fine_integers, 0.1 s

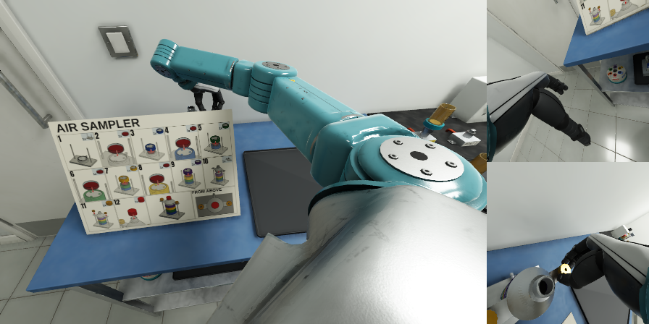R 575 -466 1002, 0 0 -100, -25 -97 0, 18, tips 13 30 124, 21 63 125, 4 63 125. L 365 196 892, -6 0 -100, -100 0 6, 96, tips 15 12 123, 21 -106 124, 4 -106 125. Base. Head -53 46. Camera 119 -64 1361, 42 -55 -72, -80 -61 0
57479,-46617,100198,-31126,4010,-26,1836,1345,2965,12409,2066,6263,12487,417,6338,12479,36451,19597,89217,21921,-21924,-683,9600,1513,1198,12309,2122,-10567,12424,412,-10621,12529,0,0,0,-9192,8005

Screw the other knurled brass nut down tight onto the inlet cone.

57469,-46718,100290,-30274,8402,26,293,1767,4577,11990,2010,5335,12179,379,6049,12317,36433,19582,89222,21913,-21921,-674,9600,1513,1198,12310,2122,-10567,12424,412,-10621,12529,9,5,0,-9187,8005
